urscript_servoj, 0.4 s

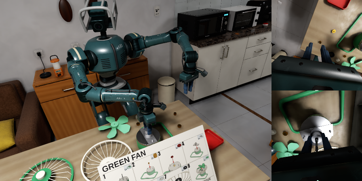R joints 80 15 -82 61 79 -90 -32, 578 -93 111, 1 0 -100, 97 -23 1, 31. L joints 109 37 -114 78 -73 81 37, 548 238 196, 0 0 -100, 1 -100 0, 29. Torso joints 415. Base. Camera 1121 -482 759, -72 45 -52, 57 81 -9
servoj([1.4023, 0.2639, -1.4293, 1.0596, 1.3779, -1.5711, -0.5579]) # right
rq_move(183) # right
servoj([1.8948, 0.6383, -1.9934, 1.3566, -1.2674, 1.4171, 0.6476]) # left
rq_move(189) # left
set_torso([0.415])
set_base([0.000, 0.000, 0.0000])

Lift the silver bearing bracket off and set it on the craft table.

servoj([1.4738, 0.2673, -1.3859, 1.0762, 1.4084, -1.6615, -0.5495]) # right
rq_move(255) # right
set_base([0.000, 0.000, -0.0001])
